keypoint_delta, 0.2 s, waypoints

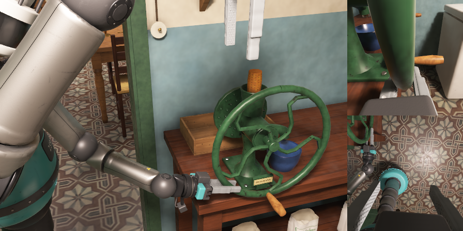R 108 159 559, 0 100 0, 25 0 -97, 80. L 162 669 804, 92 27 28, 30 -4 -95, 20. Camera 743, -2 46 89, 100 3 0

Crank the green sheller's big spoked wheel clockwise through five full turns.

R500500500 L491485495492507522504504484
